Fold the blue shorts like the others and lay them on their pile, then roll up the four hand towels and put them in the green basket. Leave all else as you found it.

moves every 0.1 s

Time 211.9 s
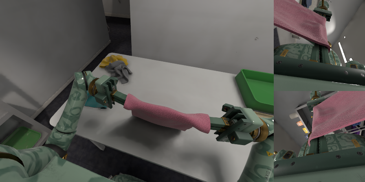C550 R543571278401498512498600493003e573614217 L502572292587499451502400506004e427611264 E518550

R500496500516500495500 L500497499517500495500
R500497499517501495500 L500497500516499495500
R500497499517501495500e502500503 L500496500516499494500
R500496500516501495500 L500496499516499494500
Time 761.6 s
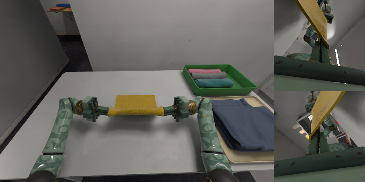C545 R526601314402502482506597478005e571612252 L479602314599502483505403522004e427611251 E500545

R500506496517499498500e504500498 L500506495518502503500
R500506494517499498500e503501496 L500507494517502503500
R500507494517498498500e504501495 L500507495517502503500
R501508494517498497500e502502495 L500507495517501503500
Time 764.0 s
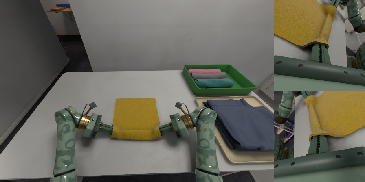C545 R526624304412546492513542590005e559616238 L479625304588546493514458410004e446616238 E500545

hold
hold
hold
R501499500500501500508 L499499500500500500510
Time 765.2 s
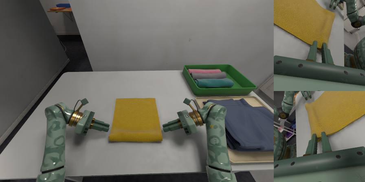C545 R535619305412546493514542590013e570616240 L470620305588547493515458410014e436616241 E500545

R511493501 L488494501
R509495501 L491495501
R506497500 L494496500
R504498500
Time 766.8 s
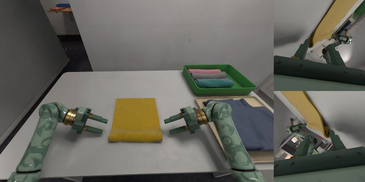C545 R539617305412546492544576453055e591611239 L466619305588546493544423547055e415611239 E500545

R501499499453525495500e520492499 L500499500453475503500e480492499
R501500499453525496500 L500499500453475503500
R500500500453525496500 L500499500453475503500
R500499500453524495500e518489502 L499499499454475503500e482490500
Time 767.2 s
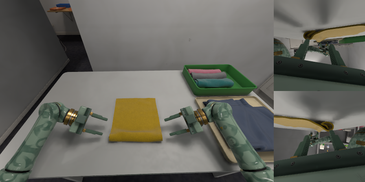C545 R539617305412546492519521404055e600607239 L466618305588546493519479596055e405607239 E500545

R500499500457523496500 L499499499457476503500
R501500500473515498500 L500500499473485502500
R501500499490505499500 L500500500490495501500
hold
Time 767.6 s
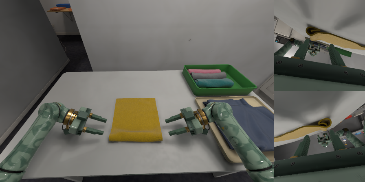C545 R539618305412546492502487401055e605604239 L466619305588547493501512599055e401604239 E500545

R500499500
R500499500498501500500 L500499499498498500500
R500499500482510498500 L500499500482490501500
R500500499465519497500 L500500500465481502500e488492502
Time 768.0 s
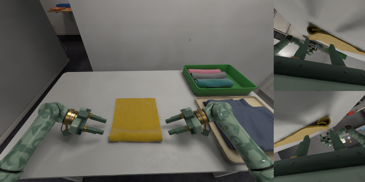C545 R539617305412546493492470405055e606603240 L466618305588547494491530595055e400603239 E500545

R500500499457523496500 L500500500457477503500
R500500500455523496500 L500499499456476503500
R501499500455523496500e513487505 L499499499456475503500e486487502
R501499500455523496500 L499500500456475502500
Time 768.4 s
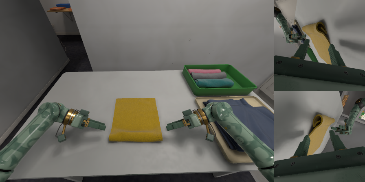C545 R539617305412546492463421452055e613598241 L466619305588547494461578548055e393598240 E500545

R500499499455524496500 L500499500455476502500
R500500500455524496500 L500499500455476502500
R501500500456523496500 L500500500456476503500
R501499500456523496500e510488505 L500500499456476503500e490488504
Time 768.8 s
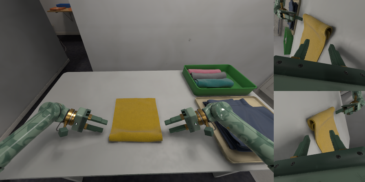C545 R539617306411546493454415525055e618592243 L466619305588547494453584475055e387592243 E500545

R500499499455523496500 L500499499456476503500
R500500499455523496500 L500499499455476503500
R500500500455524495500 L500499500456476503500
R500499500455524495500 L500499500456475503500
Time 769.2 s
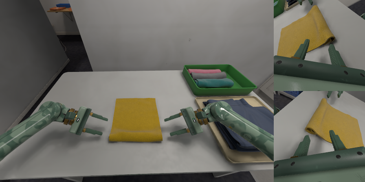C545 R539618305412546492470456585055e622586246 L466619305588548493470544415055e383586245 E500545

R500499499456523496500 L499499500456475503500
R501499499459522496500 L499500499459477502500
R501500500474514498500 L500500499474486501500
R500500500490505499500
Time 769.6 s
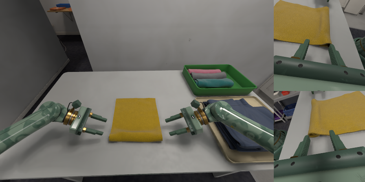C545 R539617305411546493493503600055e625581248 L466619305588547493494498400055e381581247 E500545

L500499500499499500500
R500499499
hold
R500499499 L501499499
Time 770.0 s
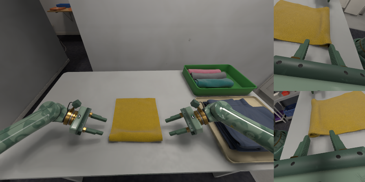C545 R539617305412546492493503600055e625581248 L466619305588547494494498400055e381581247 E500545

R497499496501501501500 L502499496
R494498493501501501503 L505498492500499499503
R491497489501502501500 L508498488501497498500
R489497487502502501500 L510498486502497498500
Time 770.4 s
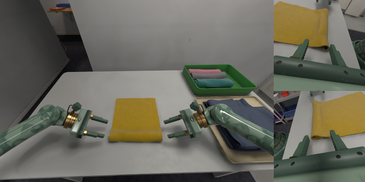C545 R536617302411545495495502600058e625581246 L469618302589546497497498400058e380581245 E500545

R488497488502503502500 L511498487501497498500
R487499491502503502500 L512499490501497498500
R486501494501502502500 L514501493501497497500
R485503495501501503500 L516503495501498497500e507512496
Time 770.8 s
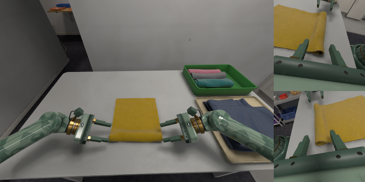C545 R530617299410543499498499600058e626582244 L474618298590543501501500400058e379582241 E500545

R486507497500500504500 L515507498500500496500
R487510498500500504500 L512510499500500496500
R491513499 L508513500
R495515499e491512497 L504515499
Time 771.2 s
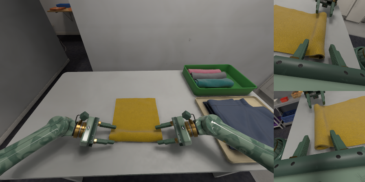C545 R526622298408539499499499600058e622587243 L479623297592539501501500400058e384588241 E500545

R499513499 L502513499
R500510500 L501510500
R500505500 L500505500
hold
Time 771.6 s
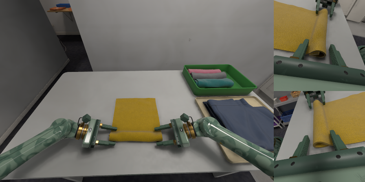C545 R525625298408539499499499600058e620590242 L479627297592539501501500400058e385590240 E500545

hold
hold
R500500500500500500489 L500500500500500500490
hold
hold
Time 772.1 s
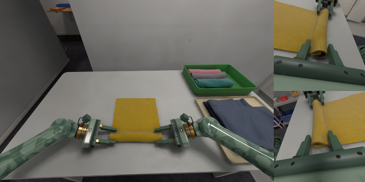C545 R525625298408539499499499600047e620590242 L479627297592539501501500400048e385590240 E500545

R500499499
hold
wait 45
R500500500500500500490 L500499499500500500490
hold
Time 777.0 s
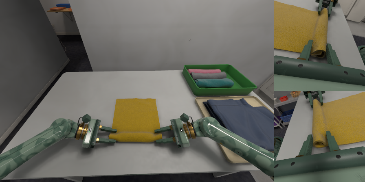C545 R525625298408539499499499600037e620590242 L479626297592539501501500400038e385590240 E500545

R500500500500500500497 L500500500500500500497
hold
R500499499500500500490 L500500500500500500490
hold
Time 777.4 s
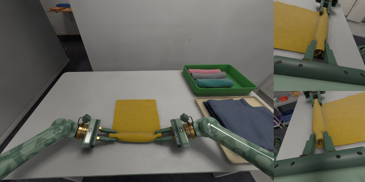C545 R525625298408539499499499600024e620590242 L479627297592539501501500400025e385590240 E500545

hold
R500500500
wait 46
R500500500500500500490 L500499499500500500490
hold
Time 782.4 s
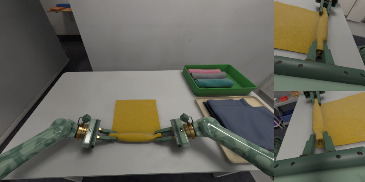C545 R525625298408539499499499600015e620590242 L479626297592539501501500400016e385590240 E500545

L500500500500500500497
R500499499500500500497
hold
hold
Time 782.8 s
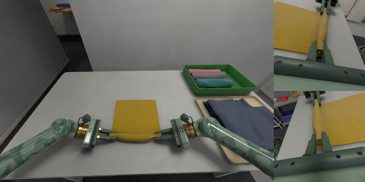C545 R525625298408539499499499600014e620590242 L479627297592539501501500400015e385590240 E500545

R500500500500500500493 L500500499500500500493
R500500500500500500493 L500500499500500500493
R501500500500500500494 L499500500500500500494
R501500500500500500494 L499500500500500500494
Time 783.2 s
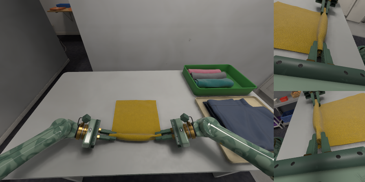C545 R525625298408538499499499600011e620590242 L479627297592539501501500400012e385590240 E500545

R500500499500500500495 L500500500500500500494
R500500499500500499495
R500500500500500499495
hold
hold
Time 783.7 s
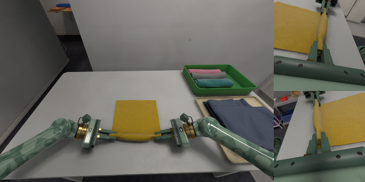C545 R525625298408539499499500600011e620590242 L479627297592539501501500400012e385591240 E500545

R501492501501500499500 L499492501502501502500
R502484502503500498500 L498483503503501503500
R502477504505500497500 L498476506505501503500
R502474506506499497500 L498473507507502503500
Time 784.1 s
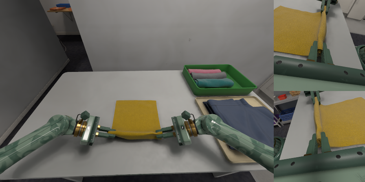C545 R526619299409541501499496600010e622587243 L479621299591542502500504400012e383587242 E500545

R502476508510498500500 L498475509511502500500
R502480509514498504500 L499479510514502496500
R501482510516498506500 L500482510516503494500
R501484511517498507500 L499484510517503494500
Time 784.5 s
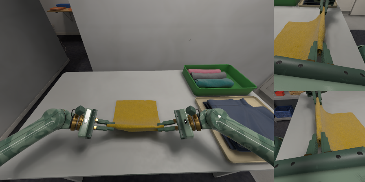C545 R526610303408538505496477597010e623586244 L479611303592538506497523403012e382586243 E500545

R500486511517498507500 L499486510517502494500
R500487510516498506500 L500487510516502494500
R500487510516498506500 L500488509516502494500
R500489509516498506500 L499489509517502494500
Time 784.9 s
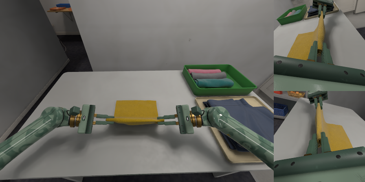C545 R526605307404527510496454589010e620589242 L479606307596528511497546411012e385590241 E500545

R500490508516498505500 L499490508517502495500
R500491507517499504500 L500491507517502497500
R500492507517499503500 L500491506517501498500e510512496
R500492506517499502500 L500491506517501499500
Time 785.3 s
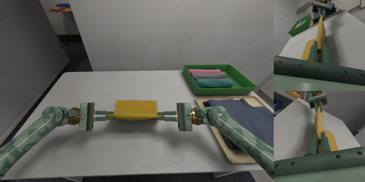C545 R526601311403518513498433574010e617594241 L479602310597519514498567426011e389594240 E500545

R500492506517499501500 L499492506517501499500
R501492506518499501500 L499492506518501499500
R501492506518499501500 L500493505518501499500
R500493505517499501500 L500493505517501499500
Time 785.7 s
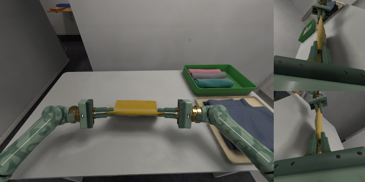C545 R526597313402513516498416554009e614597240 L479598313598513517498584446011e393598239 E500545

R500493505517499501500 L499493505517501499500
R500493505517499501500e487510497 L499493504517501500500
R500494504517499501500 L500494504517501499500
R500495503518499501500 L500495504518501499500
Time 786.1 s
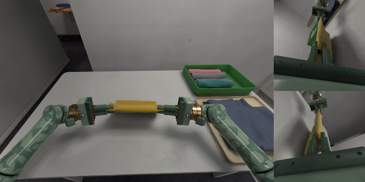C545 R526595316402508517498405531009e608601240 L478596315598507519499595469011e397602239 E500545

R500496503518499501500 L500496504518501499500
R501496504517500501500 L500496503517501500500
R501496503517499501500 L499496502517501500500
R500497502517499501500 L499497502517501499500
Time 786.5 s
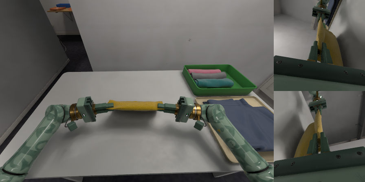C545 R526594317402502517499400505008e604605240 L478595317598502519499600495011e402605239 E500545

R500498502518500501500 L500498502517501499500
R501498502518500501500 L499498502518500500500
R500498502517500500500 L500498502518500501500
R500498502517500500500 L500498502517500501500e514507501
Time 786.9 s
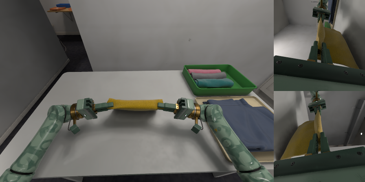C545 R526593318402497517500402479008e599608239 L479594318598496518500598521010e407608239 E500545

R500498501518500500500 L499498502517500500500
R501498501518500500500 L499499501517500500500
R501498501518500500500 L500498500518500500500
R500498501517500500500 L500498501518500500500
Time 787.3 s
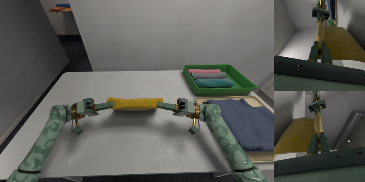C545 R526592319402492515500411454008e594610240 L479593319598492517500589546010e412610239 E500545

R500498501517500500500 L500499501518501500500
R500499501518499500500 L499499501517501501500
R500499501518499500500 L499499500517500501500
R501499500517500500500e487504503 L500499500518500500500
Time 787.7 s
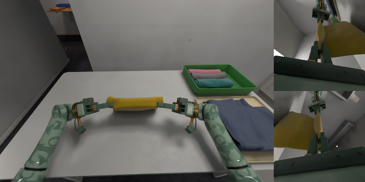C545 R526592319401489512500426433008e590611241 L478593319598489513500574567009e416611241 E500545

R501499500517500501500 L500499500518500500500
R500500500518500501500 L499499501518500500500
R500499500518500500500 L499499500518500500500
R500499500517500500500 L500499500517500500500
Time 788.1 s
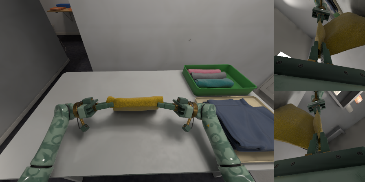C545 R526592320402485509500446416007e585612243 L478593319598485510500554584009e420612242 E500545

R501499500518500500500 L500499500517500500500
R501499500518500500500 L499500500518500501500
R500500500517500500500 L499500500518500501500e509501506
R500500499516500500500 L500500499516500500500
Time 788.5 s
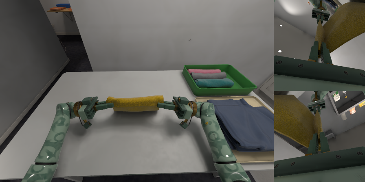C545 R526592320402483505500469405007e582613245 L478593320598483506499531595009e424613245 E500545

R501500499510500500500 L500500499510500500500
R501499500504500500500
hold
hold
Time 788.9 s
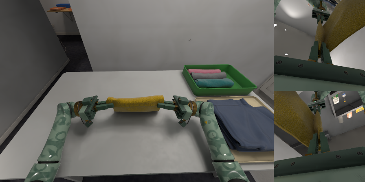C545 R526592320402483504500478402007e581612246 L479593320598483505499522598009e425613245 E500545

L500499500501500500500
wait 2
R500500499508500500500 L499500499507500500500
R500500499515500500500 L499500499515500500500
R500500499518500500500 L499500499518500500500
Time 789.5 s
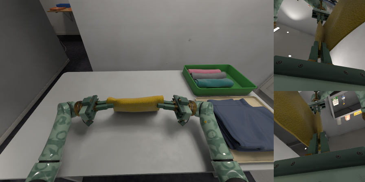C545 R526592320402483502500488401007e580612246 L479593320598482503499512599009e426613246 E500545

R501500499518500500500 L500500499518501500500
R501500499518500500500 L500500499518501501500
R500500499517500500500 L499501499518500501500
R500501499517500500500 L499501499518500500500
